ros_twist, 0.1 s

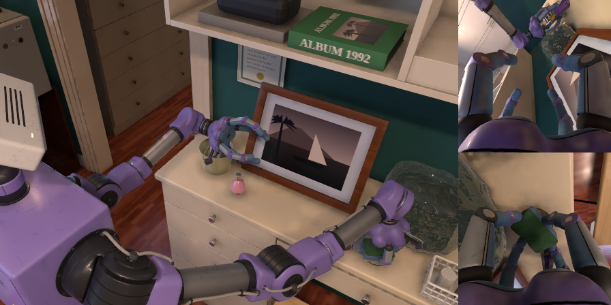R 756 -568 902, 18 -5 -98, -54 83 -14, 81, tips 0 -49 179, 34 -1 180, 1 52 181, -35 -1 181. L 727 -106 1116, 12 -99 -3, -2 3 -100, 100, tips 0 60 179, 59 0 179, 0 -60 179, -60 0 179. Camera -156 -621 1937, 63 45 -64, 59 -81 1

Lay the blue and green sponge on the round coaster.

right_twist: {linear: {x: 0.008, y: -0.003, z: -0.032}, angular: {x: 0.00, y: 0.00, z: 0.00}}
right_gripper: {position: 0.067}
right_thumb: {thumb_x: 0.000, thumb_y: 0.000, thumb_z: 0.000}
right_index: {index_x: 0.000, index_y: 0.000, index_z: 0.000}
right_middle: {middle_x: 0.000, middle_y: 0.000, middle_z: 0.000}
right_ring: {ring_x: 0.000, ring_y: 0.000, ring_z: 0.000}
left_twist: {linear: {x: 0.000, y: 0.000, z: 0.000}, angular: {x: 0.00, y: 0.00, z: 0.00}}
left_gripper: {position: 0.100}
left_thumb: {thumb_x: 0.000, thumb_y: 0.000, thumb_z: 0.000}
left_index: {index_x: 0.000, index_y: 0.000, index_z: 0.000}
left_middle: {middle_x: 0.000, middle_y: 0.000, middle_z: 0.000}
left_ring: {ring_x: 0.000, ring_y: 0.000, ring_z: 0.000}
